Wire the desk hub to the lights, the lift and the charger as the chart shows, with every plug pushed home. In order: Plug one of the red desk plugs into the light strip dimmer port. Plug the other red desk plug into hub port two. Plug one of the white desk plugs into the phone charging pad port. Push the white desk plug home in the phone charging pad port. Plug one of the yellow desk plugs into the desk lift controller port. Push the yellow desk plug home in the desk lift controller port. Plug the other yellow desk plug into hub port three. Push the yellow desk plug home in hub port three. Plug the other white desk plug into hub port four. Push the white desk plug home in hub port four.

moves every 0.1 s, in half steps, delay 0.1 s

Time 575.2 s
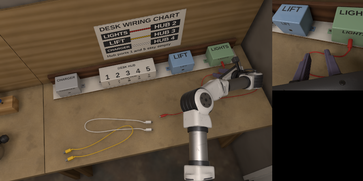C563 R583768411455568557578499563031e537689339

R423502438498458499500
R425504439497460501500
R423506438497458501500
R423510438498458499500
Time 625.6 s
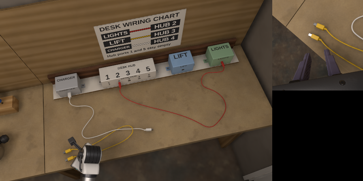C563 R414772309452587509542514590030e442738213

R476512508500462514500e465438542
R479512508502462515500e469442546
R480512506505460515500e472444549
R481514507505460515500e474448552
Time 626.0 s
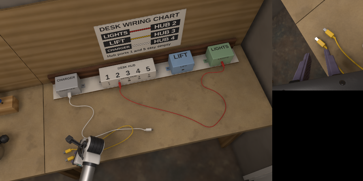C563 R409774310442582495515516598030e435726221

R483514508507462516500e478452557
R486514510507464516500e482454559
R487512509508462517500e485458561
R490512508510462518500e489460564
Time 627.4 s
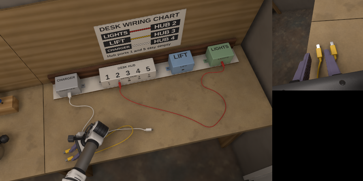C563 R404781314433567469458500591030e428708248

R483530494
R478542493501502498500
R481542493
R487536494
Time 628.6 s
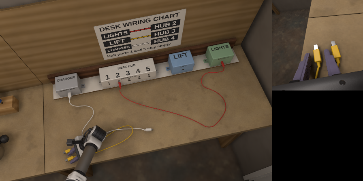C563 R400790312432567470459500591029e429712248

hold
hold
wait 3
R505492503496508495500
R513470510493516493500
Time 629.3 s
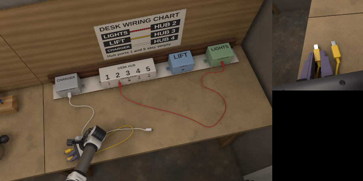C563 R400790312432567470459500591013e429712248

R526440519488524493500
R541420525485528490500
R554414534482530491500
R563414542484532492500
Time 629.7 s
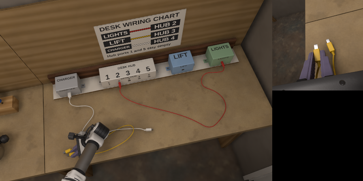C563 R406778316432569476476510596013e428704247

R569418548485534493500e508426533
R575422549485534493500e513416543
R579428552486534496500e518424551
R584436555486534496500
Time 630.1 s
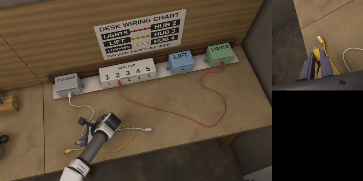C563 R420762325430570485499521598013e430690254

R584440557488534497500
R586444559488534500500
R588450560489536503500
R589454561488536504500
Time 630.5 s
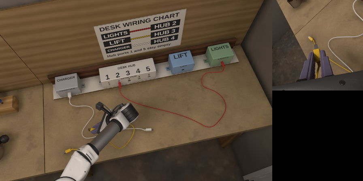C563 R437750336428569496523529593013e433680264

R591458562488536504500
R593460563490534505500
R593466563490534508500
R595470564491534511500
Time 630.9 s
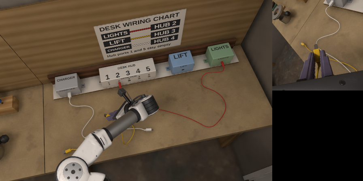C563 R455742348426567509543537582013e439675277

R596474565490534513500
R596476565492534514500
R595482567490534515500
R595486567489532517500
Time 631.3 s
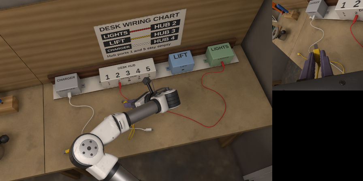C563 R475736361424561522557547568013e449671294

R597490568491530518500
R597494568490530520500
R597500568489530521500
R596506569489528521500
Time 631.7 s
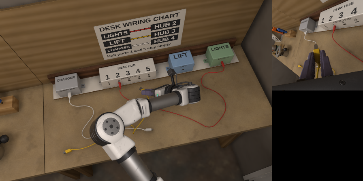C563 R494735374422553534562559551013e464671310

R594512568490526524500
R594518568490526524500
R592526567487524525500
R591534566486522527500
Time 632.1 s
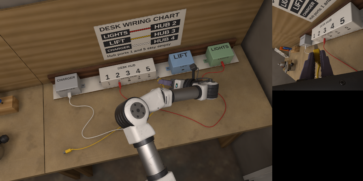C563 R513738388421543544559573535013e482674324

R586544566485522528500
R585552565485522528500
R577564562483520527500
R572574559483518527500
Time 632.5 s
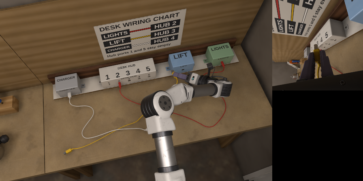C563 R530747401421532552547586519013e503682333

R560584554483516527500
R554590550482516529500e582590511
R540594542482514529500e574598506
R529592532482512529500
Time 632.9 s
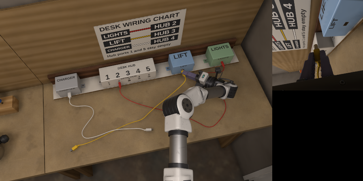C563 R543763411421523557530595503013e522697337

R517576522482510524500
R509552515485508521500
R502528508
R499512502495502504500
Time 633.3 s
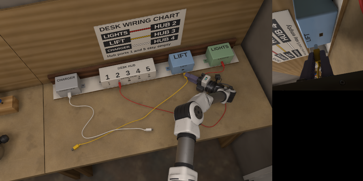C563 R546776415421515559513599491013e533712336

hold
R498500499500500500500
hold
hold
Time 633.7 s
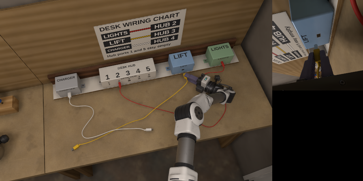C563 R546777415421516560513599491013e534713336

R500512512
R500520523
R499520528500502500500
R500508523
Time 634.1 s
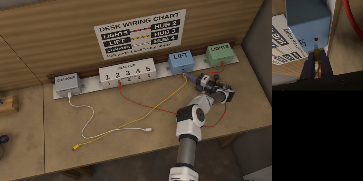C563 R546780418421515559512599491013e536716335

R498502518
R497500517
R492502521
R491500522
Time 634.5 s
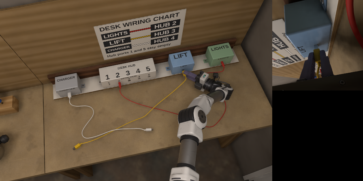C563 R546781421421516560512599491013e537719335

R492500521
hold
hold
hold
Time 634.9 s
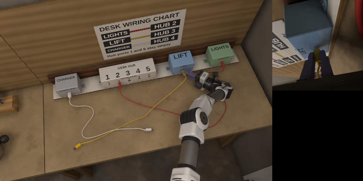C563 R546781422421515559512599491013e539721334

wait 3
R489500521
R487500528
R486502529
R486502529
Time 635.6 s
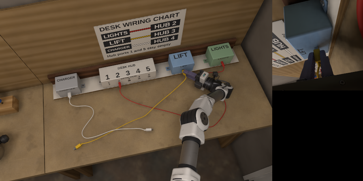C563 R546781423420515559512599491013e540722333

R492500521
R496500510501504498515
R496500507501504498509
hold
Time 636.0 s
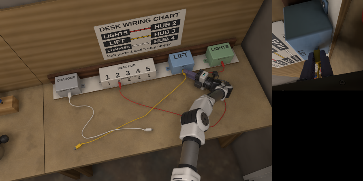C563 R545781423420515559512599491013e540722333

hold
hold
hold
R503500495
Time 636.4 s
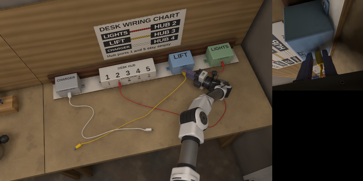C563 R545781424421515560512599491022e539721334

R506504468
R508506441
R506504449
hold
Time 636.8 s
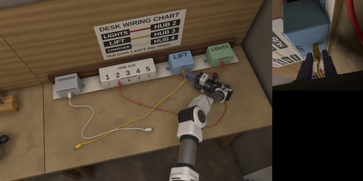C563 R546781419422515560512599491022e536718335

hold
R500502500500500500488
hold
hold
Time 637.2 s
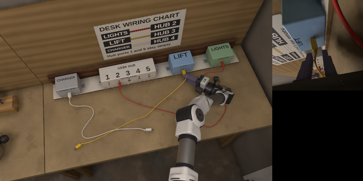C563 R546781416422515560512599491022e535717335

hold
R499500502
R496500514
R493500526
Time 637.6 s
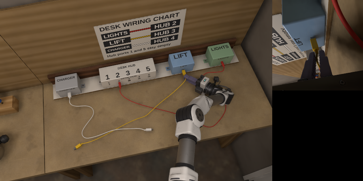C563 R546781416422515560512599491010e535717335

R489500529
R486500529500500500500
R487502525
R487502525
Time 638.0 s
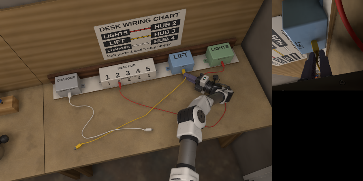C563 R546781418421515560512599491010e537719335

hold
hold
R493502512498504499521
R498502503
